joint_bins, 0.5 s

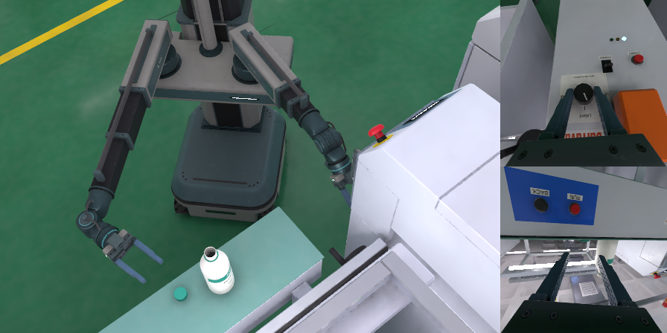R joints 0 158 160 -86 61 88, 885 37 942, 48 87 5, -87 49 0, 54. L joints 38 40 33 -5 -43 9, 548 584 767, 53 50 -68, -70 71 -2, 39. Torso joints 442. Camera 1350 493 2229, -53 -16 -84, -15 98 -9

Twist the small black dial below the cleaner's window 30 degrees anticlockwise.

128 128 128 128 128 128 173 136 128 128 159 128 115 160 128
